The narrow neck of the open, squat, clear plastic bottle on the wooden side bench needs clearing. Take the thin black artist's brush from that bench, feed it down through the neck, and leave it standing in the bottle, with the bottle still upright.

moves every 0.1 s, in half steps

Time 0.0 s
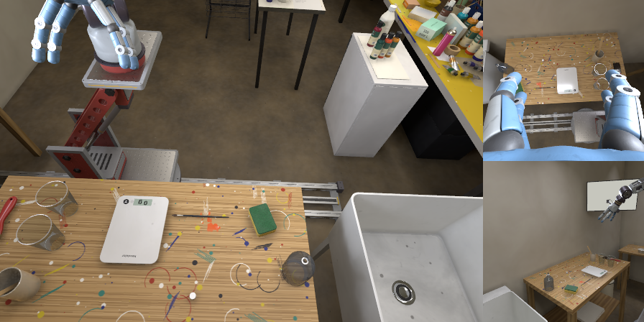C555 R435570353497579439400500506126t518426647i518574647m482574647r482426647e395493471

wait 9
R500498498
R502488490500496500500t500504500i500496500m500496500r500504500
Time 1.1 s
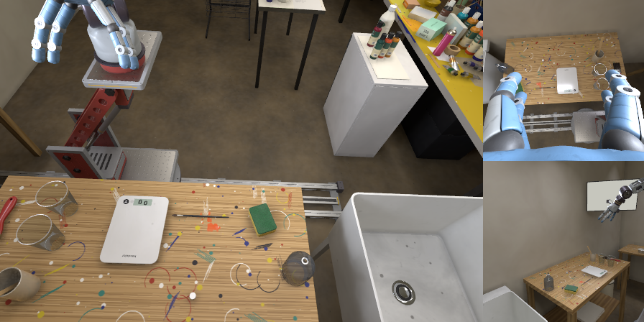C555 R435570353497579439400500506126t518426647i518574647m482574647r482426647e395493471

R502480480502490500500t500507500i500493500m500493500r500507500
R508488471507482504500t500510500i500490500m500490500r500510500
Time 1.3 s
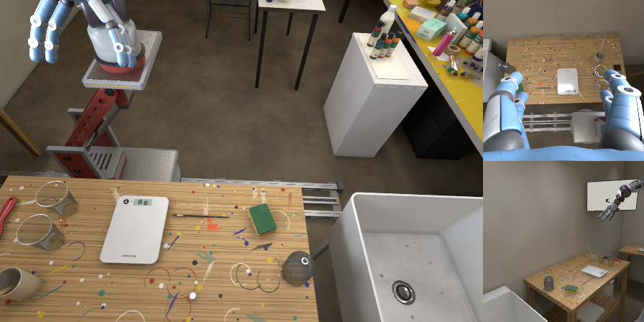C555 R435568351499580439400500502124t518430647i518570647m482570647r482430647e395492470

R517506469511476506500t500510500i500490500m500490500r500510500
R524526472515470507500t500509500i500489500m500489500r500511500
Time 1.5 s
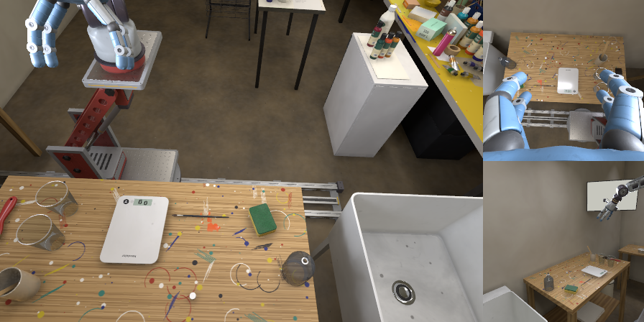C555 R437568347502582443400498493111t518436647i518563647m482563647r482437647e398492466

R525540477519466506500t500507500i500489500m500489500r500511500
R529552478520464504500t500505500i500489500m500489500r500511500
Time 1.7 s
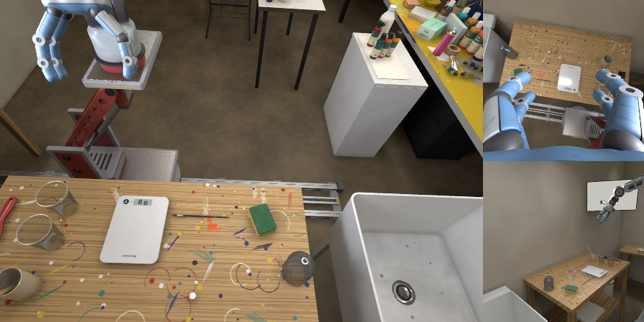C555 R440573345507586450402496480099t518442647i518557647m482557647r482443647e400492460

R532558482520464502500t500505500i500489500m500489500r500511500
R532562486518464500500t500506500i500489498m500489498r500511498
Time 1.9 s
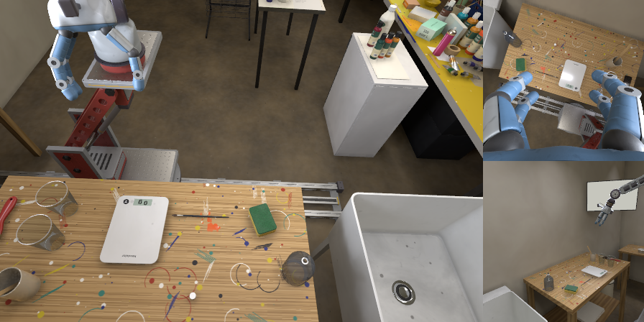C555 R444579343512590458406497467090t518445647i518551647m482551647r482449647e403493453

R533566489516464499500t500507500i500489494m500489494r500511494
R535568489515462497500t500508500i500489490m500489490r500511490
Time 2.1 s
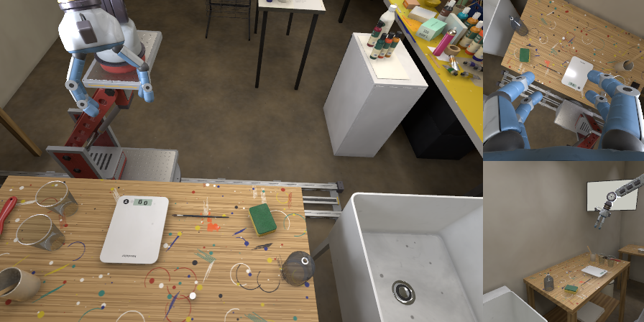C555 R447587342517592466411500454079t518449647i518543645m482543645r482457645e405494446

R537570489515462495500t500509498i500490487m500490487r500510487
R537572491514462491500t500509494i500490489m500490489r500510489
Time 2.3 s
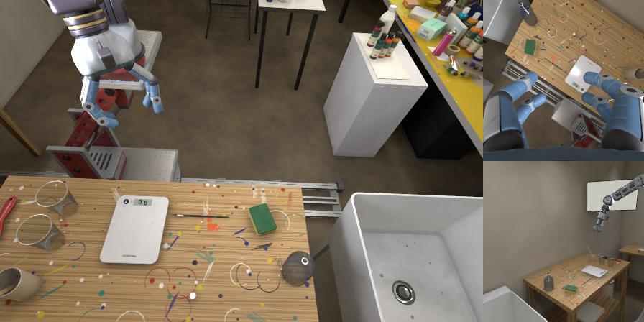C555 R451594341523594474419504442066t518454647i518536638m482536638r482464638e408496438

R537574491511462488500t500509491i500490493m500490493r500510493
R537578491509462488500t500509488i500490497m500490497r500510497
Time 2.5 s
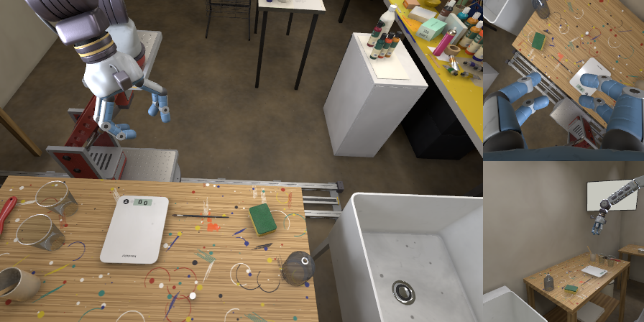C555 R456603340531594482428510431054t518460642i518530632m482530632r482470632e410499430

R536580493507462485500t500509489i500490499m500490499r500510499
R536582493506464481500t500510493i500490500m500490500r500510500
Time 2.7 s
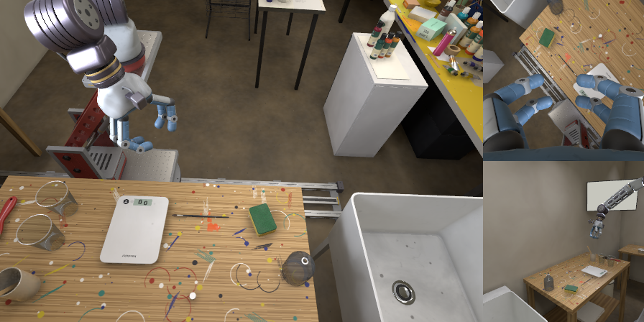C555 R460611340537592490439516422042t518466634i518524631m482524631r482476631e412503422

R536582493502466480500t500508497i500495500m500495500r500505500
R537584491498466479500t500507499i500495500m500495500r500505500
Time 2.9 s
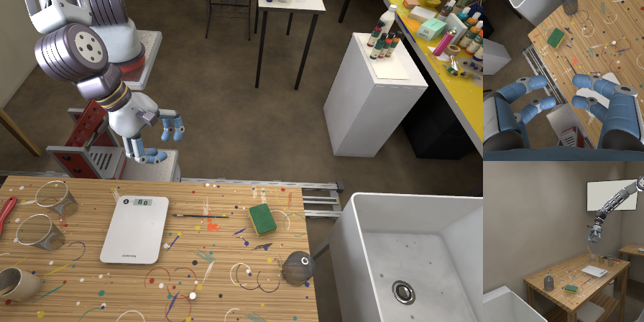C555 R464620339545589497451521415032t518472631i518519631m482519631r482481631e414507413

R532586492497468477500t500506500r500503500
R528586492495472476500t500506500i500497500m500497500r500503500
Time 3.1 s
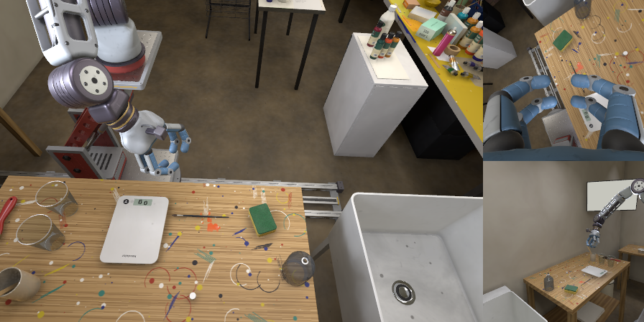C555 R468630338552585502464524410026t518475631i518518631m482518631r482482631e416513405

R528586492492476478500t500506500
R524590491490480479500t500506500
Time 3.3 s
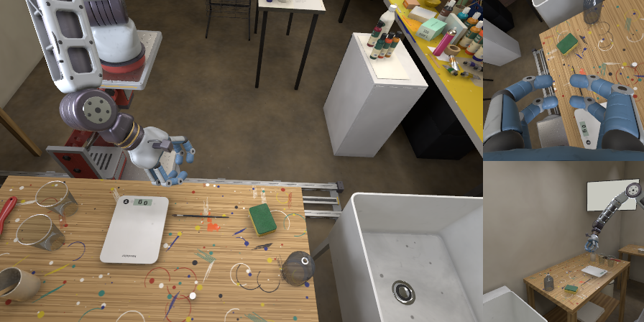C555 R472639337559581505475524406021t518479631i518516631m482516631r482484631e417520397

R520592492488482479500t500501499r500501499
R516590493486484481500t500503498i500494497m500494497r500506497
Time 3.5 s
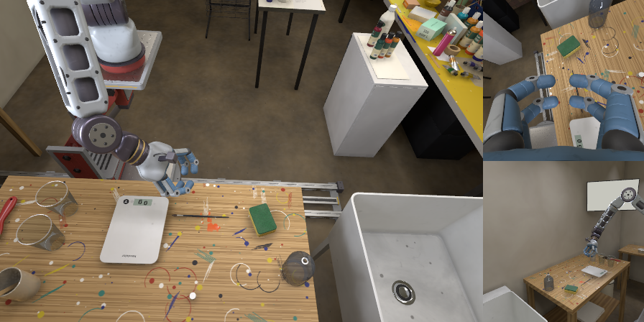C555 R474649337565576506483522404018t518482631i518516631m482516631r482484631e419527389

R514590493483486482500t500501500i500500499m500500499r500500499
R509592496483490484500t500503499i500497498m500497498r500503499
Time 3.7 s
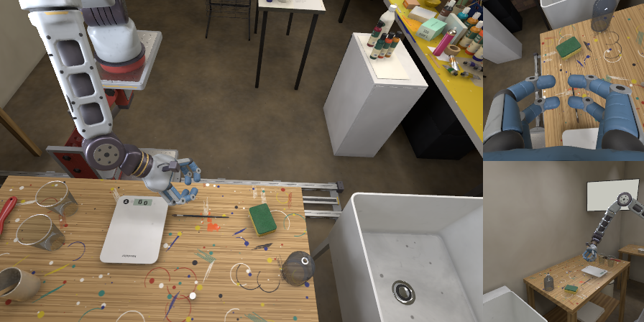C555 R476659336569572505490517402014t518483630i518513629m482513629r482487629e420535383

R505594497484492487500t500501500i500503501m500503501r500497501
R502592498484494488500t500501500r500498501
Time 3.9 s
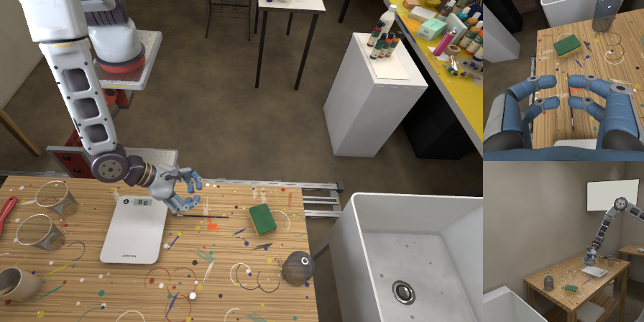C555 R477669335573568503493512401014t518484630i518514629m482514629r482486629e420544377

R500590500486494491500
R497584504487496495500i500501501m500501501r500499501
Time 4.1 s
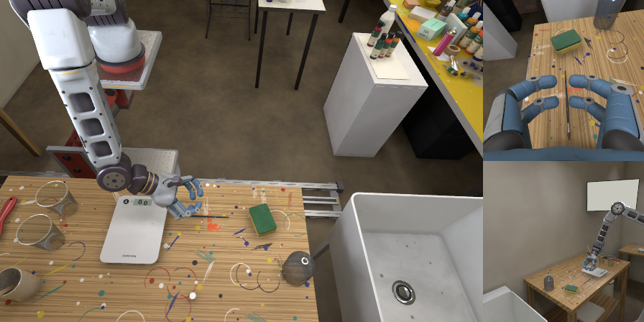C555 R477679335575566502496507400016t518484630i518516630m482516630r482485630e421552372

R495576503488498498500
R497564505492500498500
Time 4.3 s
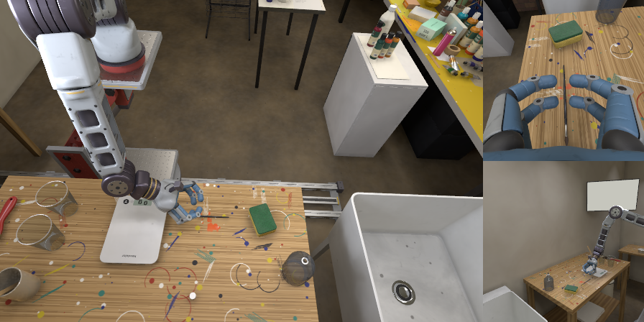C555 R477688335576565499497502400016t518484630i518516631m482516631r482484630e421559369

R497550505494500499500
R499534504
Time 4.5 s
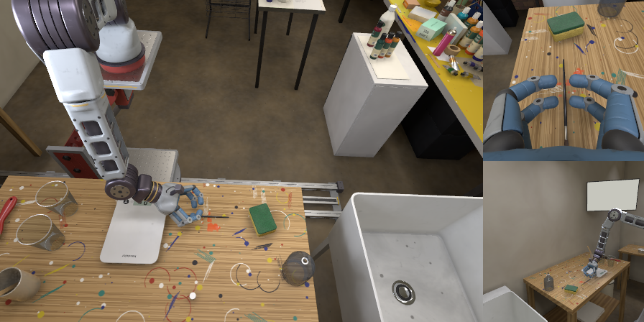C555 R476693336576564498497500400016t518484630i518516631m482516631r482484631e421564368

R500522502
R500512502
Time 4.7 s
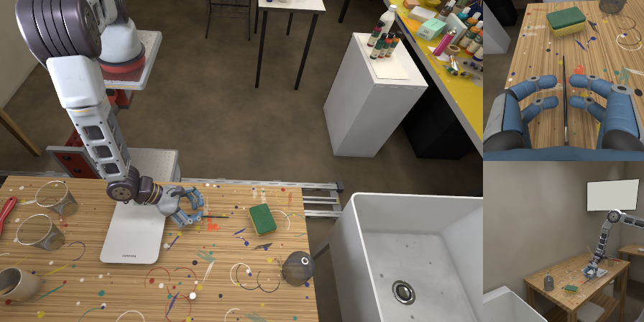C555 R476696336576564498497500400016t518484630i518516631m482516631r482484631e422566367

hold
hold
R500500500
